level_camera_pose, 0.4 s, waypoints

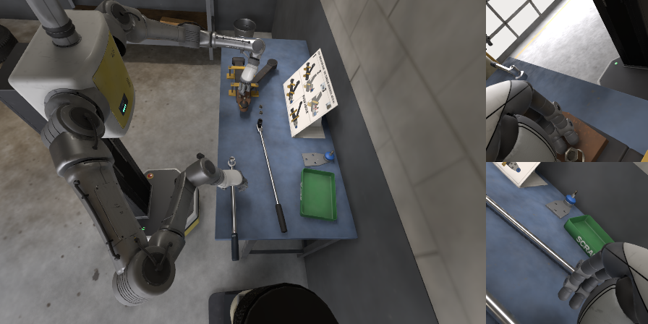R 12 880 390, 0 100 0, 97 0 25, 43, tips 14 21 134, 25 81 135, 7 80 136, -11 81 131. L 70 930 1006, 1 100 -1, 40 0 92, 24, tips 15 -31 134, 26 -71 136, 7 -71 136, -11 -43 71. Base. Camera 1025, 6 87 50, 100 -7 0
R503720347500600500597500525043t500500500i500500500m500500500r500500500 L517732502501600499540500592024t500500500i500500500m500500500r500500500 B500500500

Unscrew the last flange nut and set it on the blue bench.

R503720348500600500597500525043t500499500 L517732502500600500542500591020t500497501i500505500m500504500
